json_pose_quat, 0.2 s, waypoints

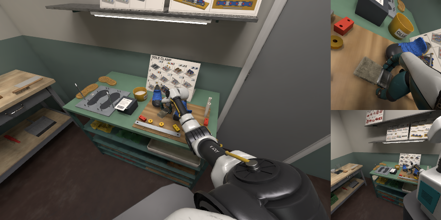R 611 -368 25, 0 1 -100, 95 31 1, 54, tips 15 12 124, 24 81 125, 6 81 125, -10 40 67, -21 39 60. Base. Head -30 45. Camera 66 -45 670, 61 -35 -71, -50 -87 0
{"arm": {"position": [0.611, -0.368, 0.025], "rotation": [0.002, -0.586, -0.811, -0.004], "gripper": 0.054, "thumb": [0.015, 0.012, 0.124], "index": [0.024, 0.081, 0.125], "middle": [0.006, 0.081, 0.125], "ring": [-0.010, 0.040, 0.067], "little": [-0.021, 0.039, 0.060]}, "base": [0.000, 0.000, 0.000], "head": [-0.524, 0.785]}

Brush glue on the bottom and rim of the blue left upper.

{"arm": {"position": [0.610, -0.368, 0.020], "index": [0.023, 0.082, 0.125]}, "head": [-0.522, 0.784]}
